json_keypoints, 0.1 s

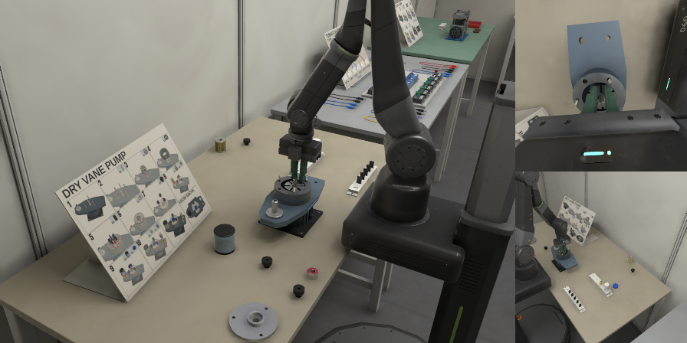R 344 29 130, 0 0 -100, -100 0 0, 13. Base. Camera -133 1116 799, 43 -76 -48, -87 -50 1
{"arm": {"points": [343.9, 28.9, 249.7, 360.3, 28.8, 129.6, 327.5, 28.7, 129.7]}, "base": [0.0, 0.0, 0.000]}

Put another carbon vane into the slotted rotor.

{"arm": {"points": [340.8, 20.9, 270.8, 357.2, 21.0, 150.8, 324.4, 20.5, 150.8]}}
